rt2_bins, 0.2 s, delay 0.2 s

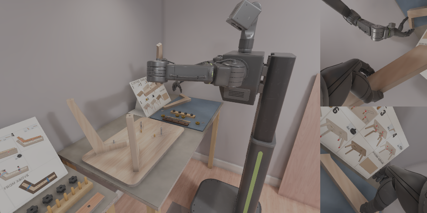R 560 -355 146, -10 -25 -96, 97 -25 -3, 66, tips 13 0 104, 18 79 106, 3 79 105, -10 79 103, -23 80 90. L 585 -97 401, 91 -42 0, 41 89 -19, 37, tips 11 -13 105, 18 -62 105, 4 -62 105, -11 -62 103, -22 -61 91. Base. Camera -29 952 605, 47 -79 -39, -86 -50 -1

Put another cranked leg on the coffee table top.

0 128 128 128 128 128 128 45 128 128 128 128 128 128 128 128 128 128 128 128 128 128 128 146 146 117 135 140 166 187 128 128 128 128 128 128 128 128 128 128 128 128 128 128 128 128 128 128
